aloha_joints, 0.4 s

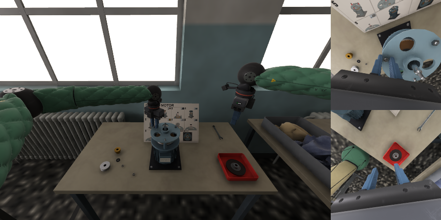R joints 116 65 -106 122 -78 90 6, 634 -329 372, 0 0 -100, 77 -64 0, 46. L joints 94 34 -97 104 92 -84 -145, 760 63 240, 0 0 -100, -56 -83 0, 20. Torso joints 683. Base. Head 0 30. Camera 154 -3 707, 86 0 -51, 0 -100 0
[1.644, 0.595, -1.698, 1.806, 1.604, -1.472, -2.528, 0.18, 2.017, 1.135, -1.858, 2.131, -1.358, 1.572, 0.097, 0.42, 0.683, 0.000, 0.000, 0.000, 0.001, 0.525]

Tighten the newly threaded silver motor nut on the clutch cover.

[1.640, 0.599, -1.698, 1.811, 1.598, -1.464, -2.038, 0.18, 2.015, 1.135, -1.860, 2.133, -1.362, 1.568, 0.098, 0.42, 0.686, 0.000, 0.000, 0.000, -0.002, 0.526]
